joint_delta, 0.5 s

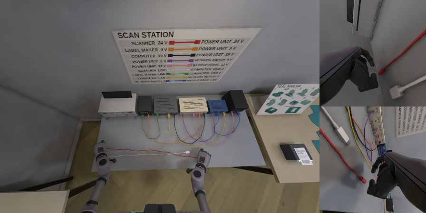R joints -39 1 83 -96 -35 77, 202 -346 37, 4 -64 -77, 99 -10 14, 10, tips 15 29 108, 22 64 109, 5 44 74, -11 40 66, -27 38 60. L joints -30 17 77 -77 -31 72, 264 471 36, 3 64 -77, -99 -11 -13, 10, tips 15 -29 109, 22 -64 110, 5 -44 74, -11 -40 66, -27 -38 59. Torso joints 604. Base. Head 0 66. Camera 220 0 934, 41 0 -91, 0 -100 0

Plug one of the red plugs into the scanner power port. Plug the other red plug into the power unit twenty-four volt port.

R534514411444497586500t500500500i500500500m500500499r500500500l500500500 L543500396393522620499t500500500i500500500m500500500r500500499l500500500 B500500500
